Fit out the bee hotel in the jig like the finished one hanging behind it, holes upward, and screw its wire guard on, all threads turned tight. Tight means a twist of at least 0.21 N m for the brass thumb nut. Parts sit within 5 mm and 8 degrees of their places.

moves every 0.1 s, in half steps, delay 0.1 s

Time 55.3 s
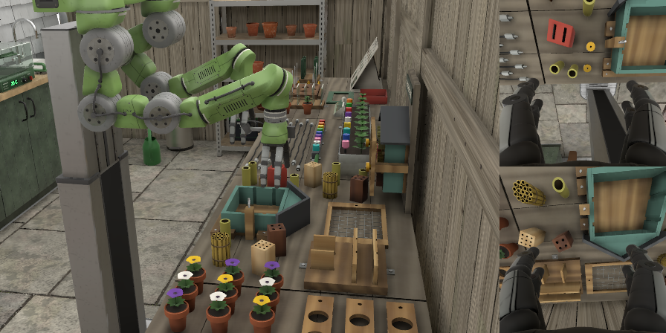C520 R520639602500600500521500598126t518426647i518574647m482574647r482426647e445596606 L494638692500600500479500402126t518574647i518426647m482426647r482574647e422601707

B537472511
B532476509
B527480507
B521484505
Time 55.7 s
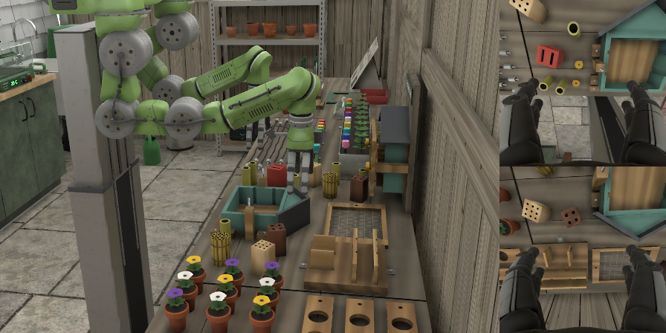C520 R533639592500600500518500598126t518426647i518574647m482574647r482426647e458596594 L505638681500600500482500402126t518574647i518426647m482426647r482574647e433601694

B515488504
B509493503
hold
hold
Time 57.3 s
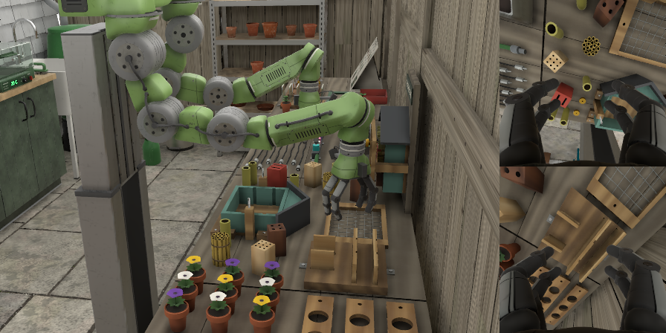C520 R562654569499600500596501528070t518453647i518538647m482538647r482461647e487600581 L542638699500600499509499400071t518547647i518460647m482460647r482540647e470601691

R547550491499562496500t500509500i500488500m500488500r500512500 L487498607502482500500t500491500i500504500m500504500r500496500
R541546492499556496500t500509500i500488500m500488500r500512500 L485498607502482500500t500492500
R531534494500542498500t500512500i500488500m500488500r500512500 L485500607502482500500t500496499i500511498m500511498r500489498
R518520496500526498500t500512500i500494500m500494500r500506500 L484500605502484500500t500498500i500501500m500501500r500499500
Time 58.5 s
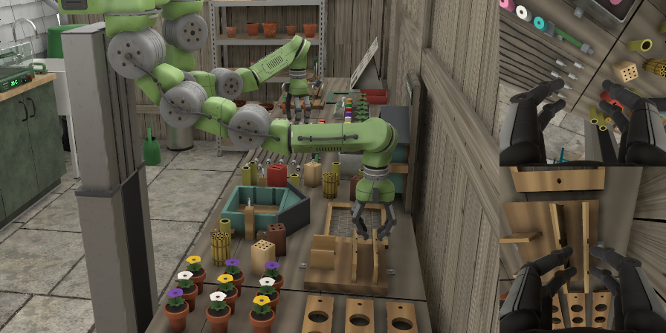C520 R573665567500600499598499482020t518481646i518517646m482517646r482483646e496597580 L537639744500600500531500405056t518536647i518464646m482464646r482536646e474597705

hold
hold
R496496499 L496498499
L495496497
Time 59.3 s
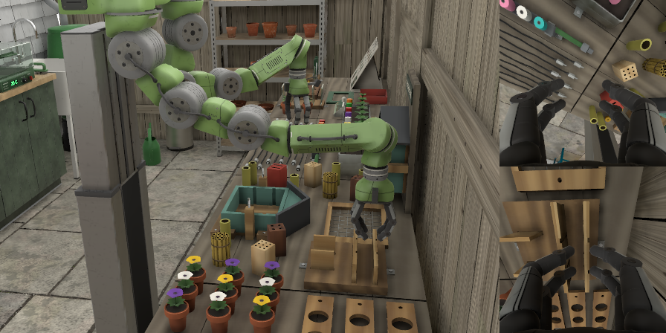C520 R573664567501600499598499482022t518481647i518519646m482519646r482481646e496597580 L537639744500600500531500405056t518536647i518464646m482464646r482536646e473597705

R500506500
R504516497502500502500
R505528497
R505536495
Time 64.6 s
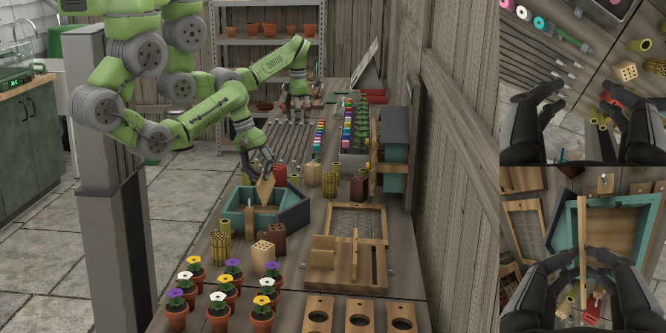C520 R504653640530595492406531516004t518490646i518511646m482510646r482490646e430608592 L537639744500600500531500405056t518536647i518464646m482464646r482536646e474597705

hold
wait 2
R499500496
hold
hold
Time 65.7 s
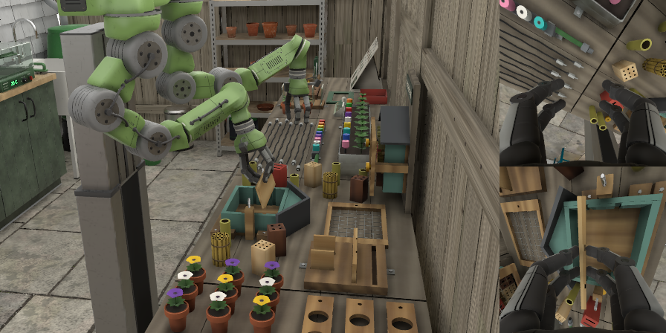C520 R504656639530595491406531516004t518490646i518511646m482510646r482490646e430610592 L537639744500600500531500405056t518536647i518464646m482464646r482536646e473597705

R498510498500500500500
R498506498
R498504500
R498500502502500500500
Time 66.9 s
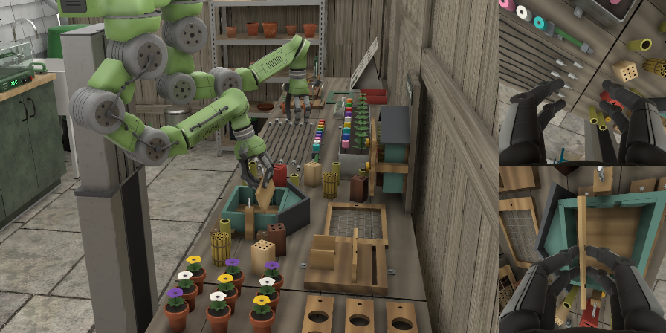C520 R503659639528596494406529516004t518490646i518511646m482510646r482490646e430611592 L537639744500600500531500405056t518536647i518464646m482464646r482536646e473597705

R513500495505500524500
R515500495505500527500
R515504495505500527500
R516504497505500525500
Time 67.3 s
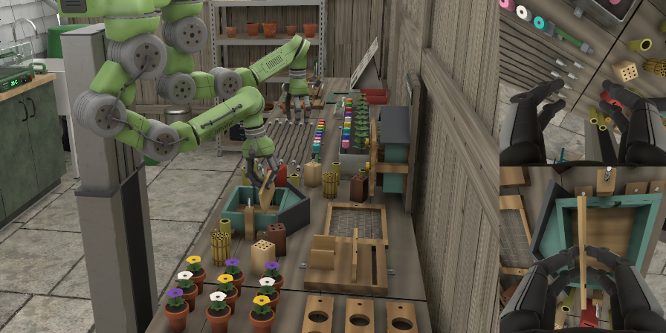C520 R507660639507600498402508517004t518490646i518511646m482510646r482490646e439608597 L537639744500600500531500405056t518536647i518464646m482464646r482536646e473597705

R509502496503500516500
hold
hold
hold
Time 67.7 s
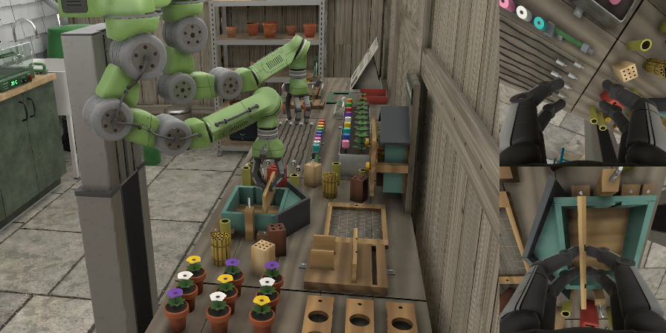C520 R508660638500600499401500517004t518490646i518511646m482510646r482490646e442607599 L537639744500600500531500405056t518536647i518464646m482464646r482536646e473597705

hold
R498508498
R498520498
R498528498
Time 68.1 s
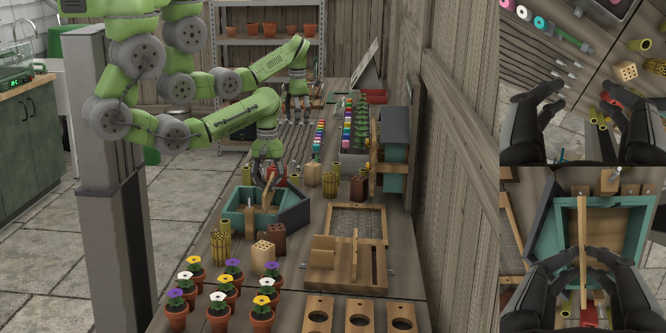C520 R508662638500600499401500517004t518490646i518511646m482510646r482490646e442608599 L537639744500600500531500405056t518536647i518464646m482464646r482536646e473597705

R498534498
R498532498
R498526498
R498522498
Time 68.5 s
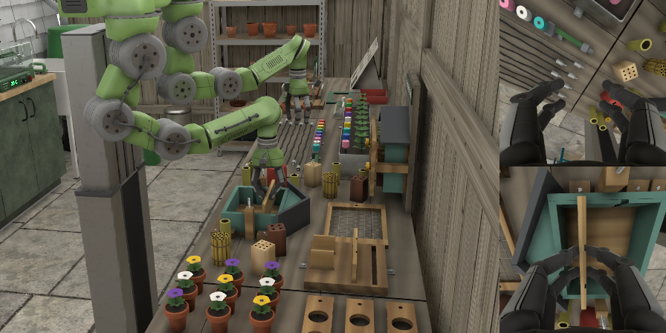C520 R508669638500600499401500517004t518490646i518511646m482510646r482490646e442611599 L537639744500600500531500405056t518536647i518464646m482464646r482536646e473597705

R498520498
R498514498
R498508498
R498504498
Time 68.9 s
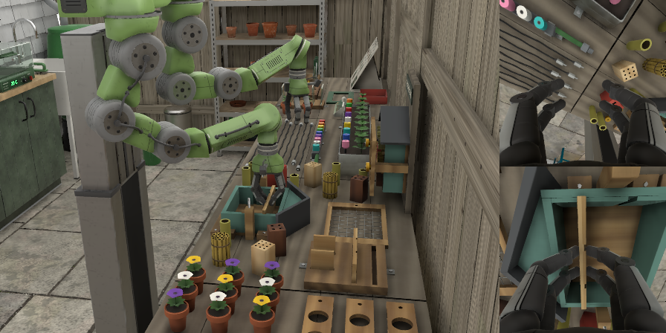C520 R508673638500600499401501517004t518490646i518511646m482510646r482490646e442613599 L537639744500600500531500405056t518536647i518464646m482464646r482536646e473597705

hold
hold
Rt500507497i500489495m500490496r500509496
Rt500501500i500499500m500499500r500501500
Rt500499500i500501500m500501500r500499500
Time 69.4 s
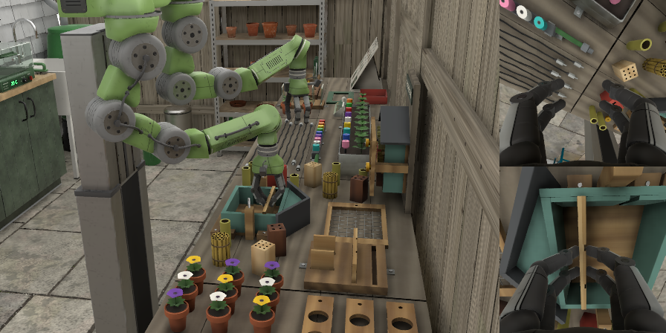C520 R508673638501600499401501517007t518489647i518512647m482511647r482489646e442613599 L537639744500600500531500405056t518536647i518464646m482464646r482536646e473597705

Rt500499500i500501500m500502500r500499500
Rt500498500i500502500m500502500r500498500
Rt500497500i500502500m500502500r500498500
Rt500494500i500505500m500505500r500495500
hold
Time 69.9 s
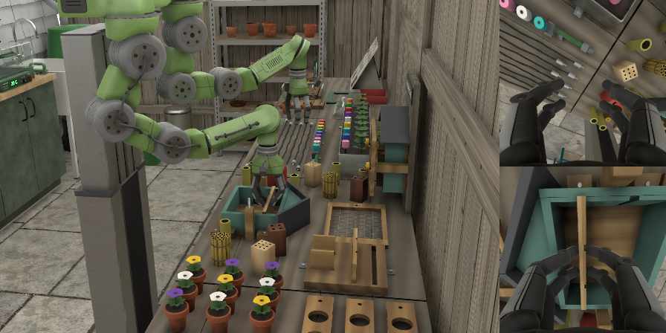C520 R508673638500600499401501517014t518485647i518515647m482515647r482486646e442613599 L537639744500600500531500405056t518536647i518464646m482464646r482536646e473597705

hold
hold
R498490498
R498478498
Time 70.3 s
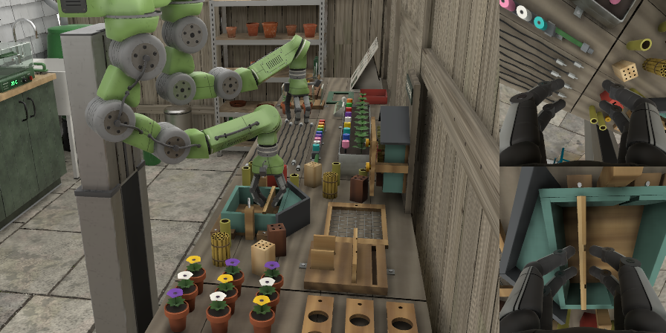C520 R508672638500600499401501517020t518482647i518518647m482518647r482483646e442613599 L537639744500600500531500405056t518536647i518464646m482464646r482536646e473597705

R505464487
R522456465
R539458441
R554474422
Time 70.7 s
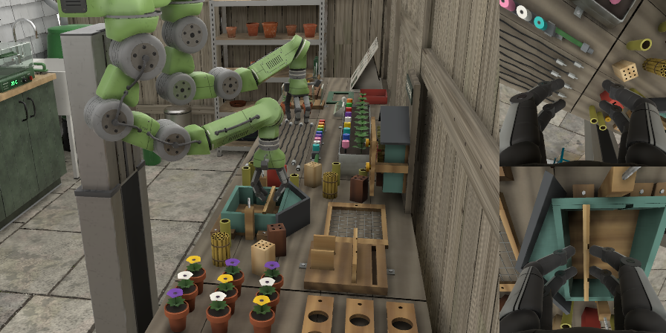C520 R512665634501600500401501517020t518482647i518518647m482518647r482483646e444609598 L537639744500600500531500405056t518536647i518464646m482464646r482536646e473597705

R560488413
R562496410
R562498410
R562498410
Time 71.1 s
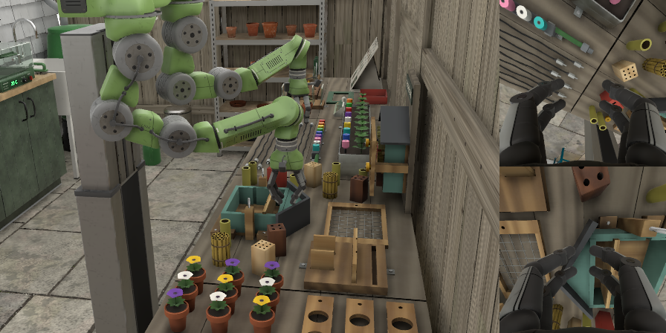C520 R525663615500600500401500517020t518482647i518518647m482518647r482482646e451607596 L537639744500600500531500405056t518536647i518464646m482464646r482536646e473597705

R560498413
R560498411
R562498410
R562498410
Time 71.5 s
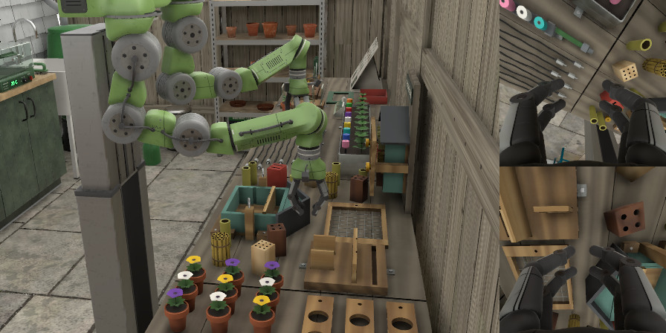C520 R538663596500600500401500517020t518482647i518518647m482518647r482482646e463605592 L537639744500600500531500405056t518536647i518464646m482464646r482536646e473597705

R562498412500502498500
R562500412
R560500413
R557502417e564466465
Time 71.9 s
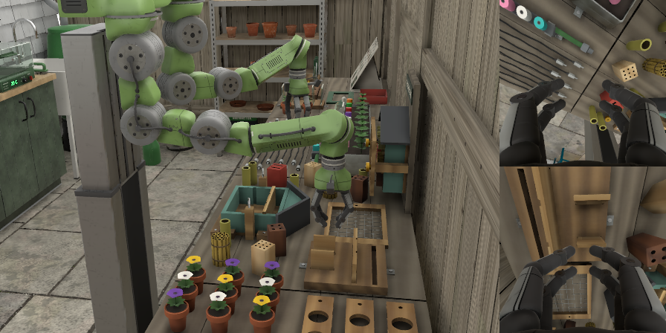C520 R552663577500600500402500518020t518482647i518518647m482518647r482482646e477601585 L537639744500600500531500405056t518536647i518464646m482464646r482536646e473597705

R546506434e555472469 Le502496500
R530510457
R514508479
R504502491
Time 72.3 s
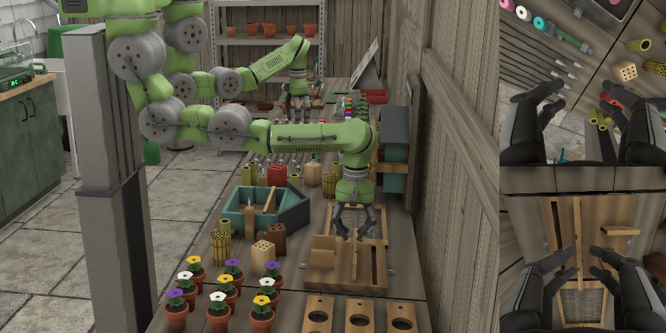C520 R561665565500600500402500518020t518482647i518518647m482518647r482482646e485596580 L537639744500600500531500405056t518536647i518464646m482464646r482536646e473596705

R498500498
hold
hold
hold
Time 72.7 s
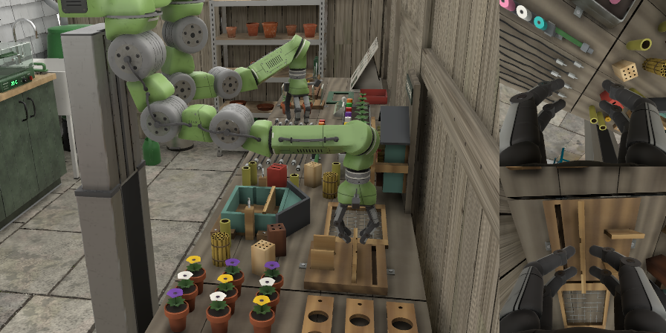C520 R561665564501600500402501518020t518482647i518518647m482518647r482482646e485597580 L537639744500600500531500405056t518536647i518464646m482464646r482536646e473596705

hold
R498500500
hold
hold
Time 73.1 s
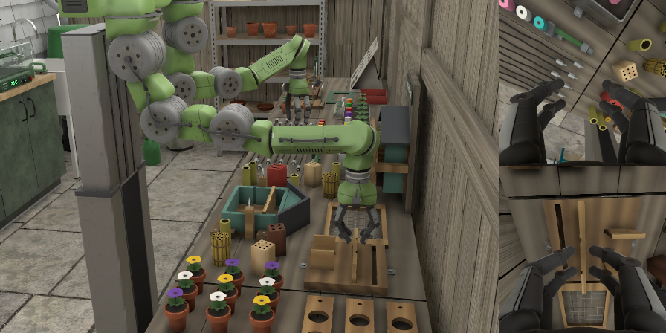C520 R561665565501600500402501518020t518482647i518518647m482518647r482482646e485597580 L537639744500600500531500405056t518536647i518464646m482464646r482536646e473596705

hold
R498506500t500499500i500502500m500502500r500498500
R498516500
R498528500i500501500
R498534498
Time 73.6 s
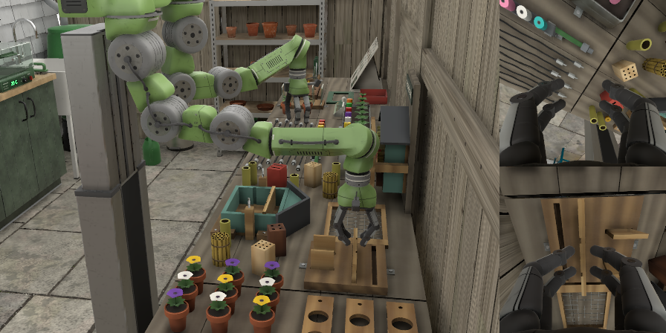C520 R561669565500600500402500518023t518481647i518519647m482519647r482481646e486598580 L537639744500600500531500405056t518536647i518464646m482464646r482536646e473596705

R496530499500500500500
R496520499
R498510500
hold
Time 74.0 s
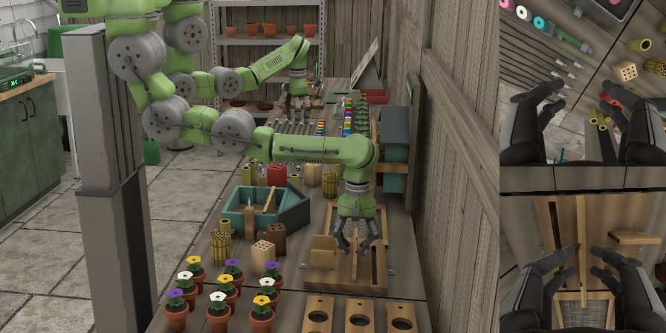C520 R561674565500600500402500518023t518481647i518519647m482520647r482481646e486600580 L537639744500600500531500405056t518536647i518464646m482464646r482536646e473596705

hold
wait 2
Rt500503500i500497500m500497500r500502500
Rt500506500i500495500m500495500r500504500
Ri500495500m500495500r500504500
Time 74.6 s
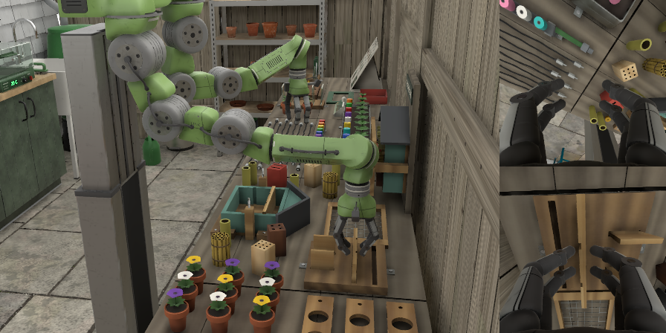C520 R562674565500600500402500518015t518485647i518516647m482517647r482483646e486600580 L537639744500600500531500405056t518536647i518464646m482464646r482536646e473596705

Rt500506500i500495500m500495500r500504500
Rt500505500i500495500m500495500r500504500
Rt500505500i500495500m500495500r500504500
Rt500501500i500499500m500495500r500504500
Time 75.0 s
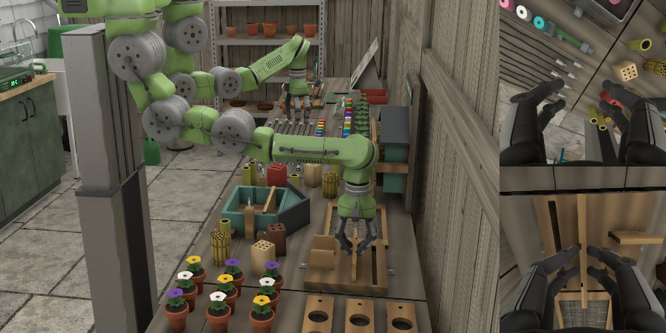C520 R562674565500600500402500518007t518489647i518512647m482513647r482487646e486600580 L537639744500600500531500405056t518536647i518464646m482464646r482536646e473596705

Rt500500499m500500499r500504500
Rr500505500
Rt500508497i500491496m500491496r500506497
Rt500513495i500483493m500483493r500513493
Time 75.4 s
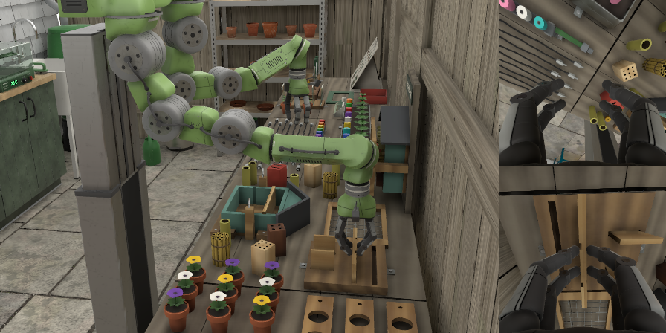C520 R561674565500600500402500518007t518490647i518512647m482513646r482490647e486600580 L537639744500600500531500405056t518536647i518464646m482464646r482536646e473596705

Rt500516493i500478489m500477490r500519490
R496494499i500479490
R496484499m500480491r500518491
R496468499
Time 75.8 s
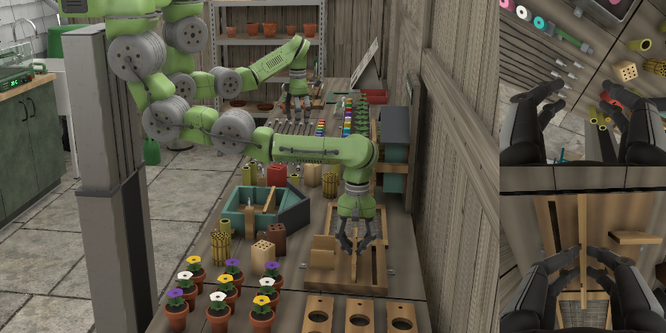C520 R561672565500600500402500517004t518491646i518511646m482511646r482490646e486599580 L537639744500600500531500405056t518536647i518464646m482464646r482536646e473596705

R486440501
R474416503500500498500
R464404505499500496500
R459400508499500496500
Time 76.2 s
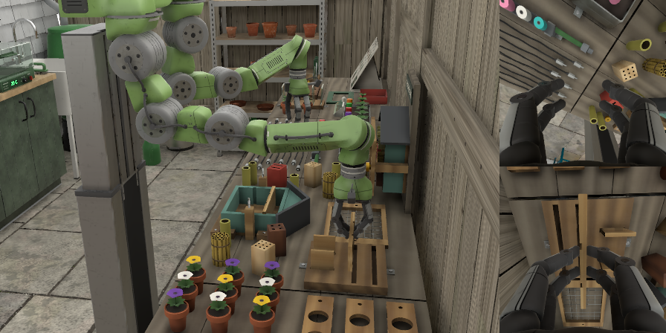C520 R557657565503600499402503517004t519491646i518511646m482510646r482490646e479597581 L537639744500600500531500405056t518536647i518464646m482464646r482536646e473596705

R453402518499500496500
R447412531499500496500
R438430547499500496500
R431446563499500494500
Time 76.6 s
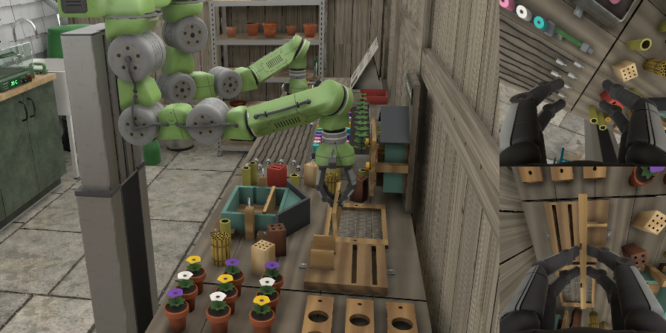C520 R546638572507600498402507518004t519491646i518511646m482510646r482490646e467593585 L537639744500600500531500405056t518536647i518464646m482464646r482536646e473596705

R427466574497500495500
R424480580497500495500
R427492584499500494500
R427500586499500494500
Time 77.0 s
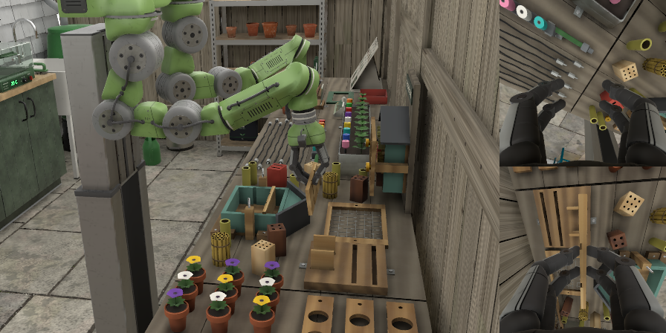C520 R530633591514599496403515517004t519491646i518511646m482510646r482490646e451598591 L537639744500600500531500405056t518536647i518464646m482464646r482536646e473596705

R429502586499500494500
R429502584499498494500
R429500584499498494500
R427500586501500494500
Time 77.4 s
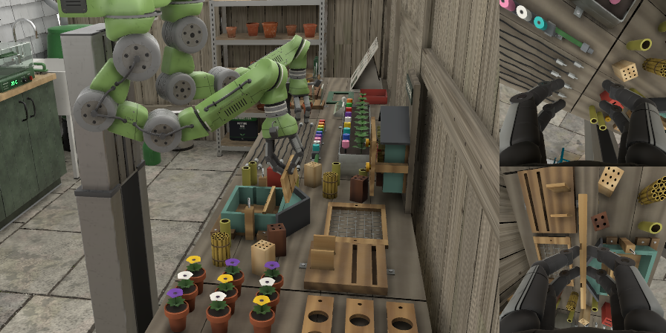C520 R515633609520598494404521517004t519491646i518511646m482510646r482490646e437603593 L537639744500600500531500405056t518536647i518464646m482464646r482536646e473596705

R427502586501500494500
R427504586499500494500
R429506584499500494500
R429512584499500494500
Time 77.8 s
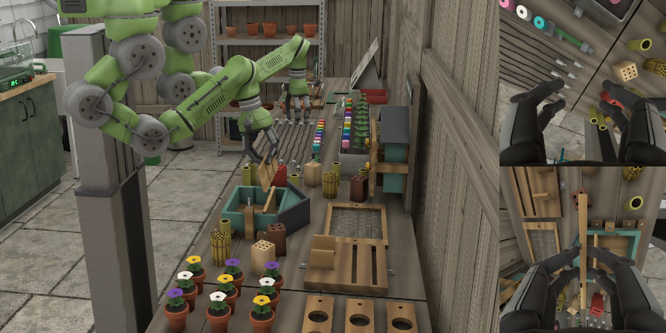C520 R503634625525597493405526517004t519491646i518511646m482510646r482490646e429606591 L537639744500600500531500405056t518536647i518464646m482464646r482536646e473596705

R432528579499500494500
R439548571499500494500
R452566555
R467576537502498498500
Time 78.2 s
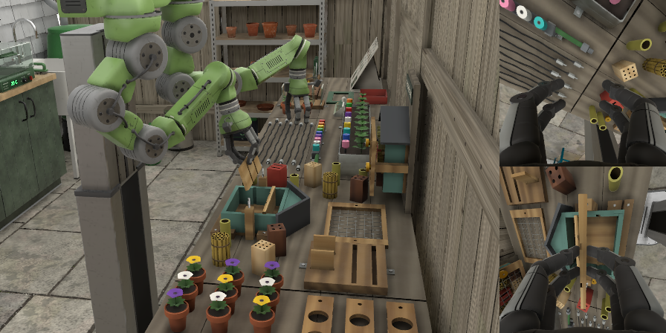C520 R490643640529595491406530516004t519491646i518511646m482510646r482490646e428612589 L537639744500600500531500405056t518536647i518464646m482464646r482536646e473596705

R481564518502498498500
R491544506
R496520499
Rt500515493m500480490r500517492
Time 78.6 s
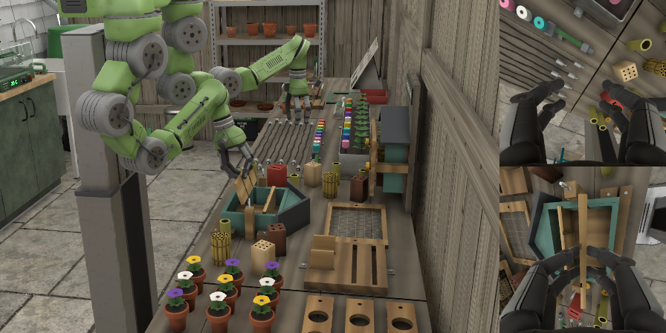C520 R488653643530595492406531516004t519491646i518511646m482510646r482490646e427617588 L537639744500600500531500405056t518536647i518464646m482464646r482536646e473596705

hold
hold
hold
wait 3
R498508498498498498500
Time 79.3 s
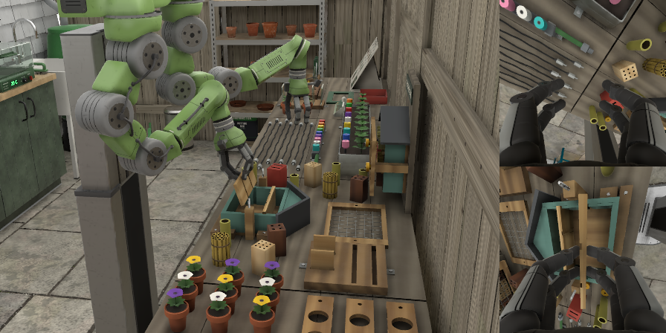C520 R488654643530595492406531516004t519491646i518511646m482510646r482490646e427617588 L537639744500600500531500405056t518536647i518464646m482464646r482536646e473596705

R498518498498496498500
R496520499
R498516498
R498510498
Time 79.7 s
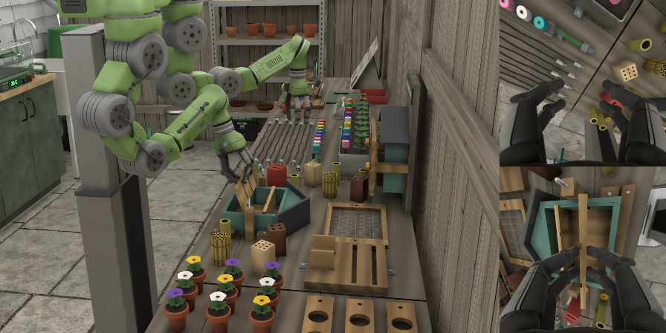C520 R488657643530595491406531514004t519491646i518511646m482510646r482490646e427619587 L537639744500600500531500405056t518536647i518464646m482464646r482536646e473596705

R498506498500500500500
R498502500
R496502503
R496502501504500499500
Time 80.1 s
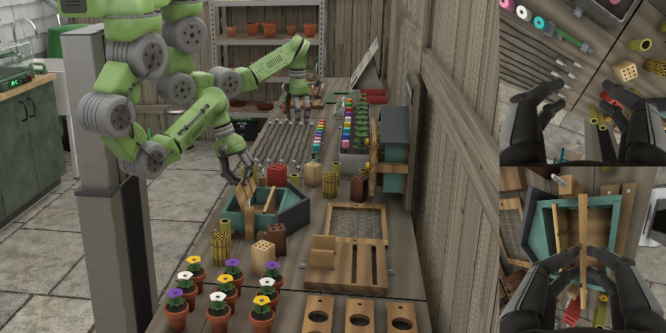C520 R488658643530595491406531514004t519491646i518511646m482510646r482490646e427619588 L537639744500600500531500405056t518536647i518464646m482464646r482536646e473596705

R497502496506500499500
R495502497
hold
R493500497500500502500
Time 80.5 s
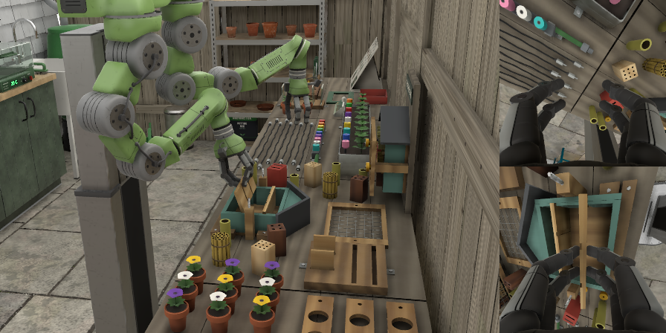C520 R488659643531595494406531514004t519491646i518511646m482510646r482490646e426620586 L537639744500600500531500405056t518536647i518464646m482464646r482536646e473596705

R495498497501500504500
R503498495502500512500
R509500496504500520500
R513500495505500525500
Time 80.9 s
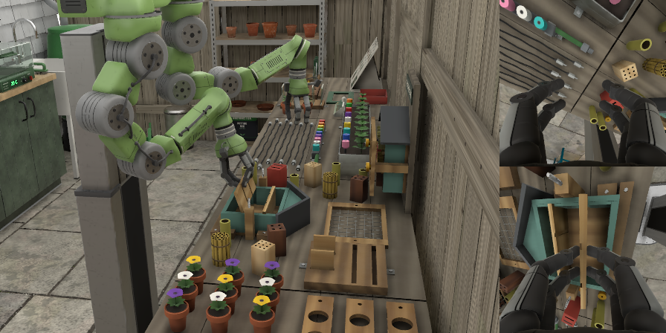C520 R489659642522597495404523515004t519491646i518511646m482510646r482490646e427619589 L537639744500600500531500405056t518536647i518464646m482464646r482536646e473596705

R516500497505500527500
R518502496505500527500
R515504495505500525500
R509504496503500516500
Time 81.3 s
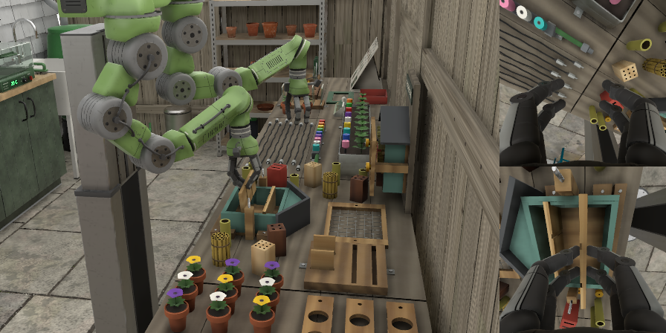C520 R493660642501600499401501515004t519491646i518511646m482510646r482490646e433617595 L537639744500600500531500405056t518536647i518464646m482464646r482536646e473596705

R502500498
hold
Rt500516492i500480491m500479490r500516493
R498500498
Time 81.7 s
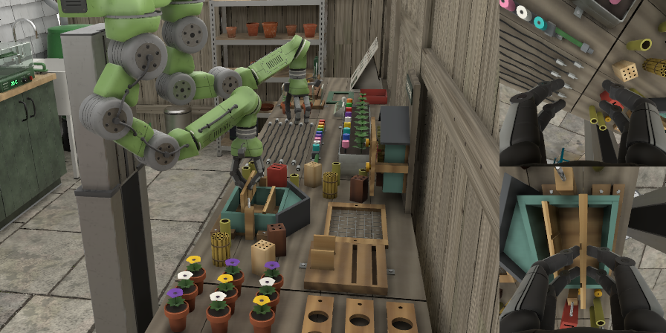C520 R493660642500600499401500515004t519491646i518511647m482510646r482490646e434616595 L537639744500600500531500405056t518536647i518464646m482464646r482536646e473596705

R498508498
R500518498
R498528498
R498534498
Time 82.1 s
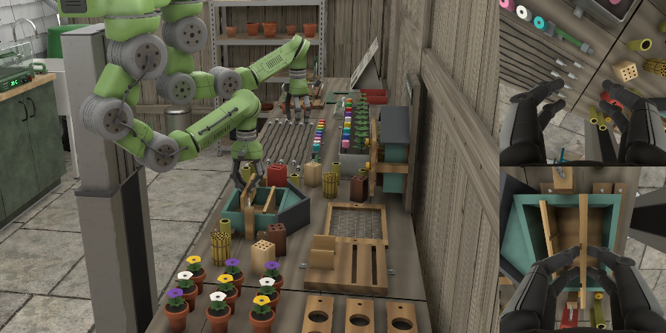C520 R493665642500600499401500515004t519491646i518511647m482510646r482490646e434618595 L537639744500600500531500405056t518536647i518464646m482464646r482536646e473596705

R498532498
R498526498
R498522498
R498520498
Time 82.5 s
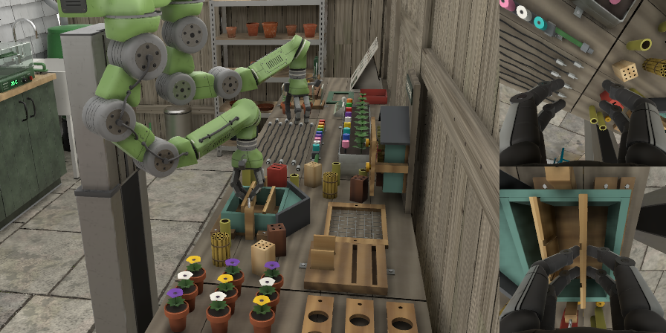C520 R493671642500600499401500515004t519491646i518511647m482510646r482490646e434621595 L537639744500600500531500405056t518536647i518464646m482464646r482536646e473596705

R498514498
R498510498
hold
hold
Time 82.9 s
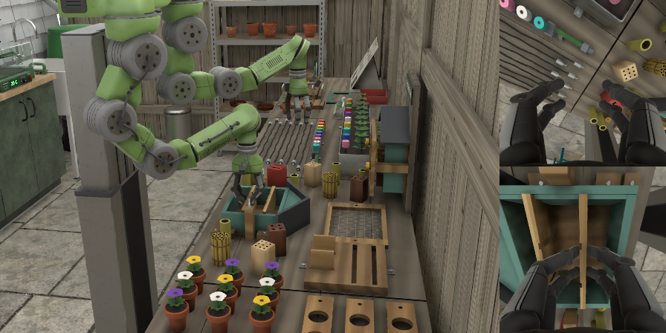C520 R493673642500600499401500515004t519491646i518511647m482510646r482490646e433622594 L537639744500600500531500405056t518536647i518464646m482464646r482536646e473596705

R498500498500500500500t500512494i500484493m500484493r500512495
Rt500504498i500495498m500494498r500504498
Rt500499500i500501500m500501500r500499500
Rt500499500i500501500r500499500
Rt500499500i500502500m500502500r500499500
Rt500498500i500502500m500502500r500498500
Rt500494500i500505500m500506500r500495500
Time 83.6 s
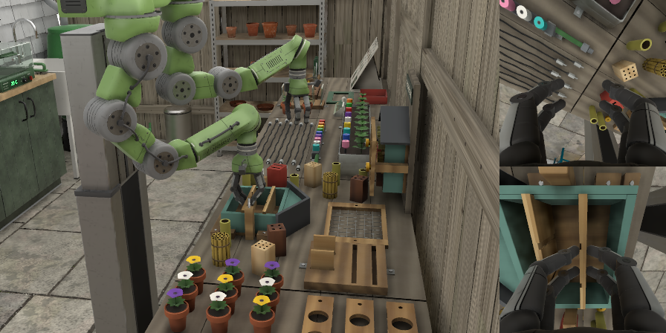C520 R493673642500600499401500515011t519487647i518514647m482513646r482486646e433622595 L537639744500600500531500405056t518536647i518464646m482464646r482536646e473596705

Rt500494500m500505500r500494500
Rr500497500
hold
R498496498
